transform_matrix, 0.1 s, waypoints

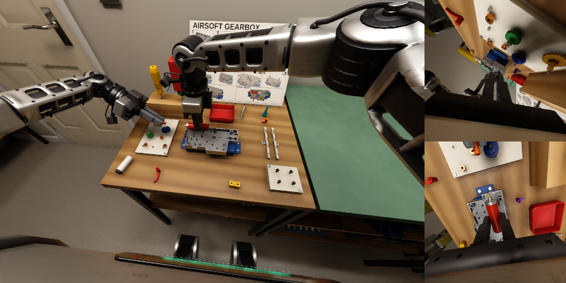R 453 88 89, -1 -1 -100, 100 -1 -1, 22. L 457 220 85, -18 -86 -47, 94 -1 -34, 7. Base. Head 6 52. Camera 115 9 438, 61 6 -79, 11 -99 0
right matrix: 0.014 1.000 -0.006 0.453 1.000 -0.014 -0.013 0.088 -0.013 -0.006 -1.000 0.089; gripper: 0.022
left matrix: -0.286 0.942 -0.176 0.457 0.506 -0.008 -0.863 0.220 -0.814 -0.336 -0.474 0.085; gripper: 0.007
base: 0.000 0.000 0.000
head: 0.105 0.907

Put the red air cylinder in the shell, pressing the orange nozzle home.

right matrix: 0.022 1.000 0.000 0.454 1.000 -0.022 -0.011 0.090 -0.011 0.000 -1.000 0.080; gripper: 0.018
left matrix: -0.287 0.941 -0.177 0.457 0.509 -0.007 -0.861 0.220 -0.812 -0.337 -0.477 0.086; gripper: 0.000
head: 0.094 0.907
